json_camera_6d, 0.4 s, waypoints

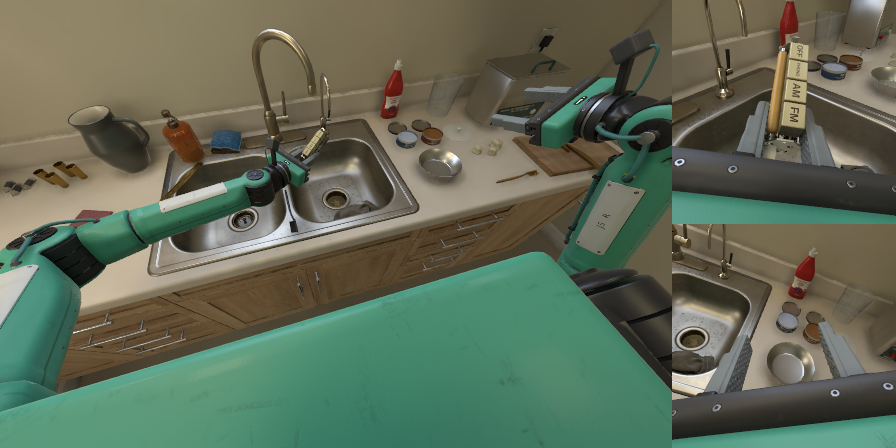R 354 -230 443, -32 -52 79, 77 -63 -9, 66. L -77 -214 676, 55 -60 58, 81 56 -19, 29. Camera 1505, 0 -55 -83
{"right": {"position": [0.354, -0.230, 0.443], "rotation": [-0.547, -0.580, -0.604, 0.772, -0.629, -0.094], "gripper": 0.066}, "left": {"position": [-0.077, -0.214, 0.676], "rotation": [0.208, -0.571, -0.794, 0.806, 0.560, -0.192], "gripper": 0.029}}

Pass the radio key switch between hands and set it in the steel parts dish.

{"right": {"position": [0.282, -0.195, 0.482], "rotation": [-0.623, -0.478, -0.620, 0.540, -0.835, 0.102], "gripper": 0.066}, "left": {"position": [-0.011, -0.200, 0.641], "rotation": [0.415, -0.491, -0.766, 0.452, 0.842, -0.295], "gripper": 0.000}}
